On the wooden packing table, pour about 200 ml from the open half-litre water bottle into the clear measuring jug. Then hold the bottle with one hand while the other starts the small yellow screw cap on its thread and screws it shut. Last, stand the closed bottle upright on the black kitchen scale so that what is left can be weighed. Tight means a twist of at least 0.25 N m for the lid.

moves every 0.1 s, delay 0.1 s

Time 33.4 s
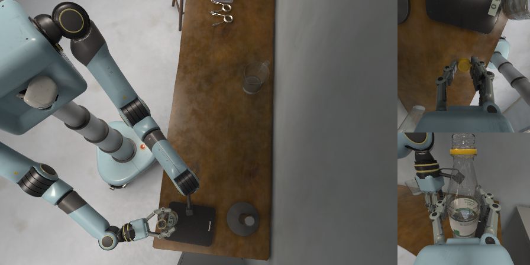C574 R471747235596500527527500404056e359722270 L485774266498600500400498496030e438720330

R499501501 L505450480500499500500
L504450481
L503450483499499500500
R499499501 L501450483
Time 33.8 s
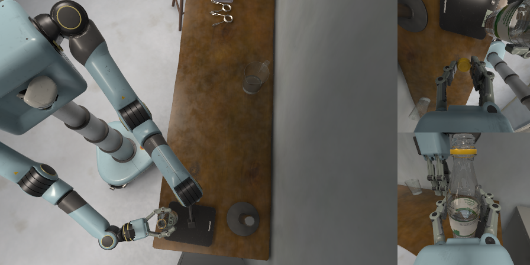C574 R471747235596500527527500404056e359722270 L488750256498600500400498495030e442706321

R499500501 L499449484499499499500
L497449484
R498500500 L493449484500499499500
L490450485
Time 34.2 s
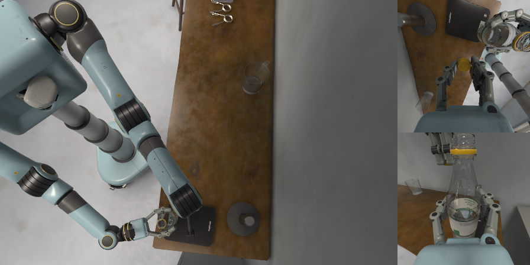C574 R471748235596500527527500404056e359722270 L487728249499600499400498493030e445691315

R499500501 L483453484500499499500
L476459482500499499500
L467476480501499499500
L461493478
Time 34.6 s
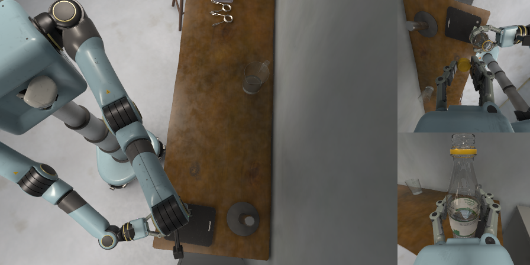C574 R471748236596500527527500404056e359722270 L479709241500600499400500492030e442674309

L466507483500499500500
L477512489
R500499501 L489510496
L497503500
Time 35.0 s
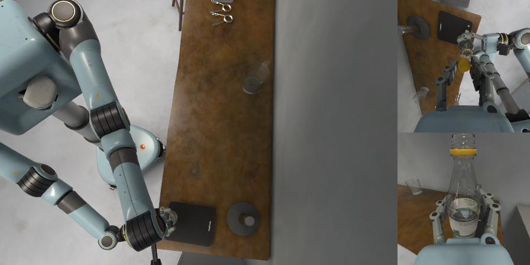C574 R470748235596500527527500404056e358722270 L467712234501600500400501491030e435673305

hold
hold
hold
hold
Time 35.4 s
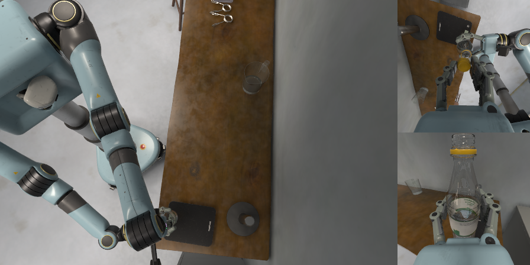C574 R471748236596500527527500404056e358722270 L467712234500600500400500491030e434674305

L498505499
L497510497
L496512496
L496511496500500500500
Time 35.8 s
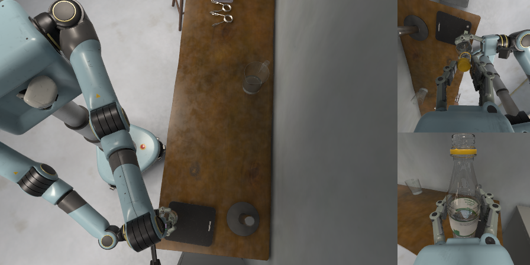C574 R471748236596500527527500404056e358722270 L466716233500600500400500491030e434674305

L497508499
L499505502
L499504503
L499504503
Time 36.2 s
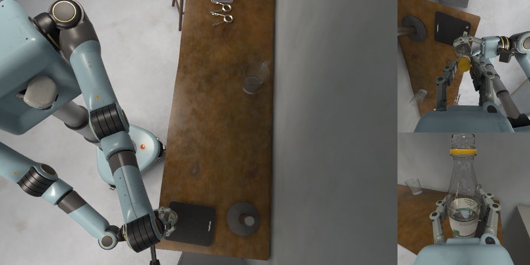C574 R471748236596500527527500404056e358722270 L465719233500600500400500491030e433675305

L499504501
L499505501
hold
L500500501
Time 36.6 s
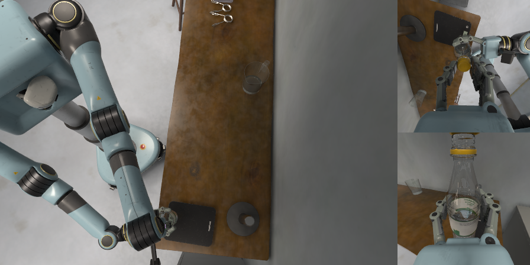C574 R471748235596500527527500404056e358722270 L465721233500600500400500491030e433677305

hold
hold
L499500500500501500500
L500500500500506500500
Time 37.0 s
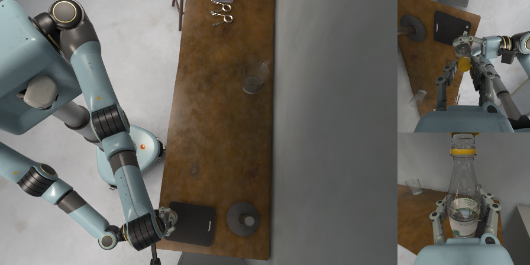C574 R471748236596500527527500404056e358722270 L465721233500600500400500491030e433678305

L500501501500512500500
L500501501500521500500
L499502501500530500500
L499501500500539500500
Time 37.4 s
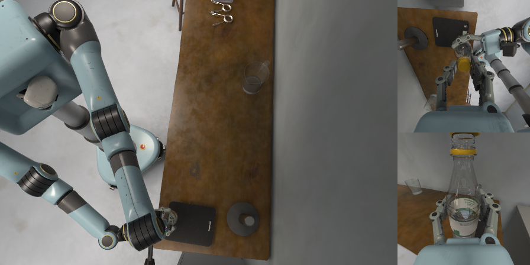C574 R471748235596500527527501404056e358722270 L465722233500600500401500515030e433677305

L499501500500546499500
L499500500499550499500
L499500500499551500500
L500500500500550500500
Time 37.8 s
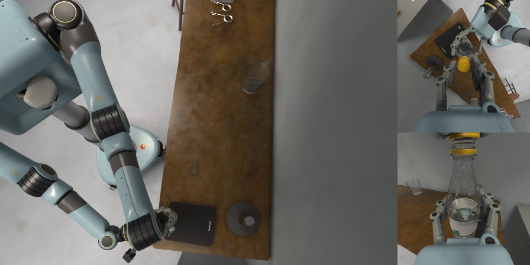C574 R471748235596500527527501404056e358722270 L465722233500600500434500575030e433678305

L500500500500550499500
L499501500500551499500
L499501500500551500500
L499500500500550500500
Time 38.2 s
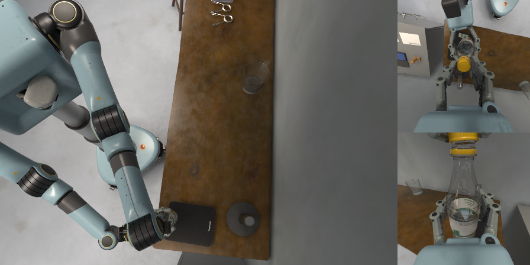C574 R471748235596500527527501404056e359722270 L465723233500600501505499600030e433678305

L499500499499550500500
L499501499498551499500
L499500499498551499500
L499501499499550500500
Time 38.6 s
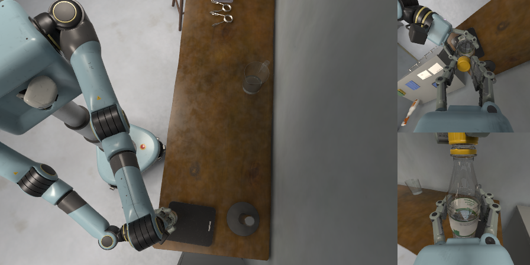C574 R470748235596500527527501404056e358722270 L465723233500600501572499569030e433677305

L500500500499550500500
L500500500499551499500
L500501500499551499500
L500501500499550499500
